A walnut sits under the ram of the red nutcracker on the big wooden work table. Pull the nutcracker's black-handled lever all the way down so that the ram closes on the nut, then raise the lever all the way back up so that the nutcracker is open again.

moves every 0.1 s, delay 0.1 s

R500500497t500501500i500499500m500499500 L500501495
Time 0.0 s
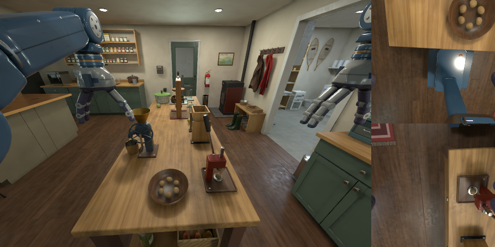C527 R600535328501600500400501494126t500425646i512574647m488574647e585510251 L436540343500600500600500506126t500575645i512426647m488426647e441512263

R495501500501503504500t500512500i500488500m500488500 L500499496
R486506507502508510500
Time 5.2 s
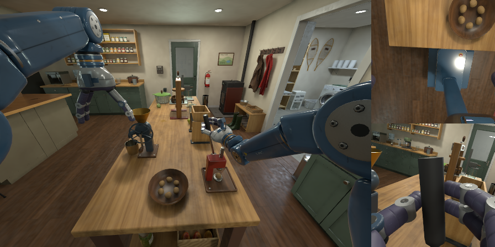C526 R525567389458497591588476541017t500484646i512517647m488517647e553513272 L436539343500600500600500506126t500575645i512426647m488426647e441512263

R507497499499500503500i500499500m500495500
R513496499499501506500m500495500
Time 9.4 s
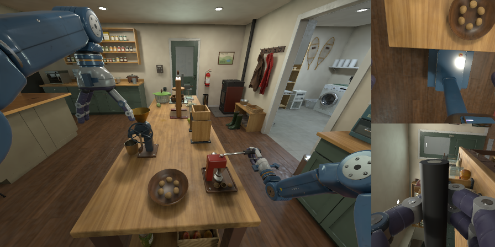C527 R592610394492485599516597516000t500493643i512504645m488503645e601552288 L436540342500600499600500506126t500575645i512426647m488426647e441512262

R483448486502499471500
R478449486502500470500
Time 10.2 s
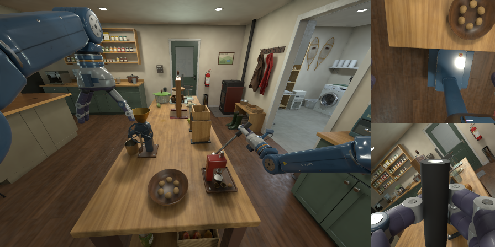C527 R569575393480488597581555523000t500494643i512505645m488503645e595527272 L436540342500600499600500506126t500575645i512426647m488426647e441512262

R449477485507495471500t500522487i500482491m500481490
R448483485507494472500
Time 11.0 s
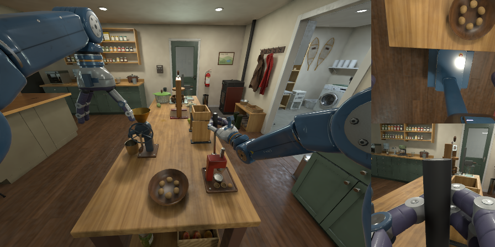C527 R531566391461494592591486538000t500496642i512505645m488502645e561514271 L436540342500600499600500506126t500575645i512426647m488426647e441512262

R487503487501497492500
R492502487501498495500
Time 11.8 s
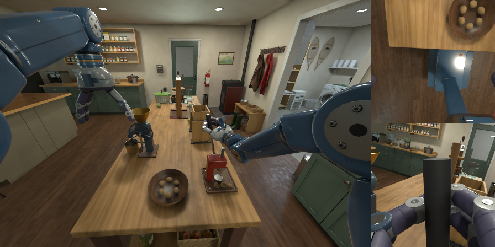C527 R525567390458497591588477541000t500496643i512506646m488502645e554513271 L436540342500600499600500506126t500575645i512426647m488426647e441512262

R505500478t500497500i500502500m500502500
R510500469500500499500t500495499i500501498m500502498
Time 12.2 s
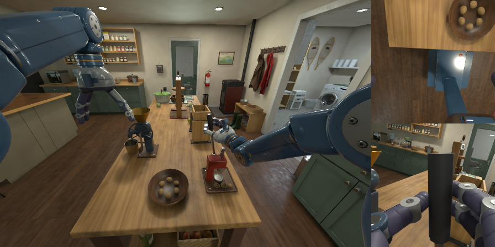C527 R528568385457498590588476541016t500488645i512522650m488519650e557512268 L436540342500600499600500506126t500575645i512426647m488426647e441512261

R512499439t500463498i500525495m500528494
R505502446t500478500i500519500m500521500
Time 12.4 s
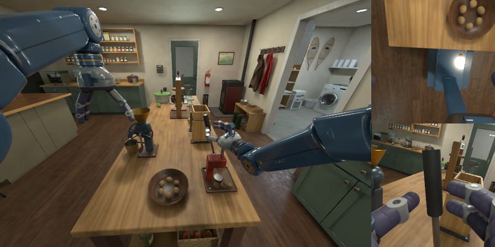C527 R530568376457497590588476541040t500470645i512527646m488526646e561510265 L436539342500600500600500506126t500575645i512426647m488426647e441512263

R499507456t500494500i500509501m500510501
R496507467t500504501
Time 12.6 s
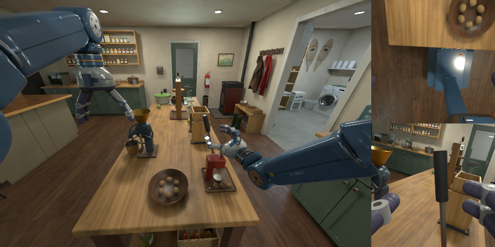C526 R531569366458497591588476541071t500453644i512541645m488542645e565508260 L436539343500600500600500506126t500575645i512426647m488426647e440512264

R496504475
R498500483
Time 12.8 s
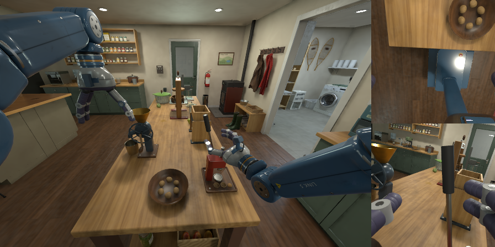C527 R530570359458498591588476541068t500457645i512541646m488542646e565506254 L436540343500600499600500506126t500575645i512426647m488426647e441512263

hold
hold
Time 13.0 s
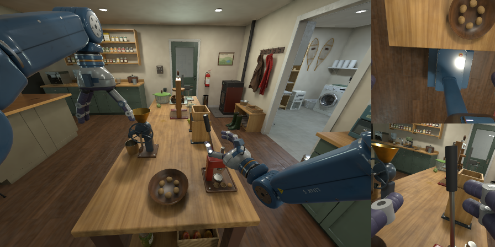C526 R530570357458498591588476541066t500458645i512541646m488541646e564505253 L436539343500600500600500506126t500575645i512426647m488426647e441512264

hold
hold
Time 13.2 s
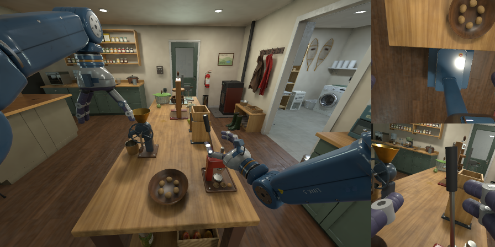C526 R530570357458498591588476541066t500458645i512541646m488541646e564505253 L436539343500600500600500506126t500575645i512426647m488426647e441512263

hold
hold
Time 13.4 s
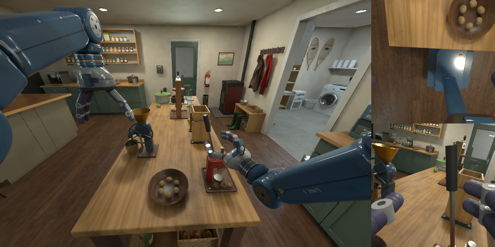C527 R530571357457498590588476541066t500458645i512541646m488541646e564505253 L436540343500600500600500506126t500575645i512426647m488426647e441512263

hold
hold
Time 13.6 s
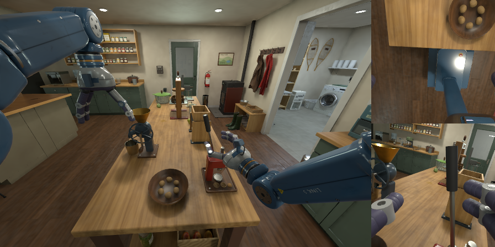C526 R530571357457498590588476541066t500458645i512541646m488541646e564505253 L436539343500600500600500506126t500575645i512426647m488426647e441512263

hold
hold
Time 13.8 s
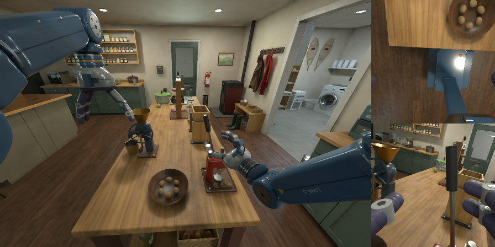C526 R530571357457498590588476541066t500458645i512541646m488541646e564505253 L436539343500600500600500506126t500575645i512426647m488426647e441512263

hold
hold
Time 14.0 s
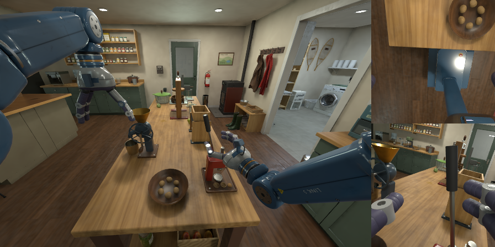C527 R530571357457498590588476541066t500458645i512541646m488541646e564505253 L436540343500600500600500506126t500575645i512426647m488426647e441512263

hold
hold
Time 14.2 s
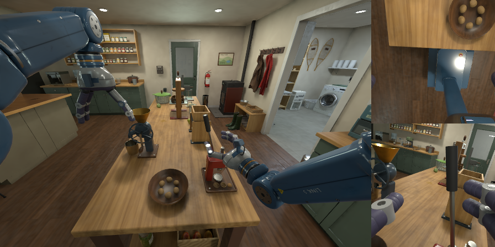C526 R530571357457498590588476541066t500458645i512541646m488541646e564505253 L436539343500600500600500506126t500575645i512426647m488426647e441512263

hold
hold
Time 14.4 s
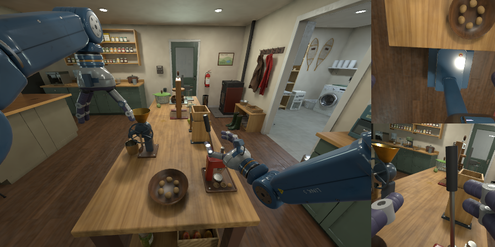C527 R530571357457498590588476541066t500458645i512541646m488541646e564505253 L436539343500600500600500506126t500575645i512426647m488426647e441512263

hold
hold
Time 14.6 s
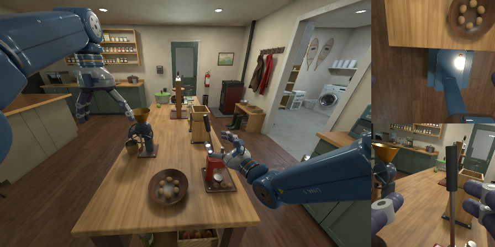C527 R530571357457498590588476541066t500458645i512541646m488541646e564505253 L436540343500600500600500506126t500575645i512426647m488426647e441512263

done
